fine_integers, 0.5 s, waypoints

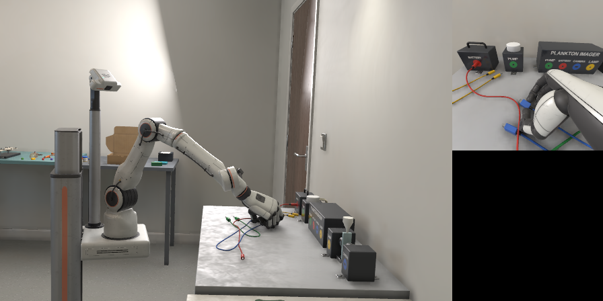R 656 -296 -1, 25 46 -85, 88 -48 0, 7, tips 24 46 154, 25 86 157, 9 62 105, -14 57 94, -31 55 84. Base. Camera 14 -2087 507, 24 96 -11, 97 -24 3
65594,-29596,-130,-23975,-14154,-6795,684,2428,4557,15428,2508,8579,15668,893,6163,10499,-1403,5733,9407,-3053,5523,8431,0,0,0

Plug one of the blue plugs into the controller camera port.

65594,-29596,-330,-25086,-12758,-7108,0,2519,5697,14982,2732,7409,15151,896,6158,9982,-1403,5733,9007,-2953,5623,8030,1,1,1
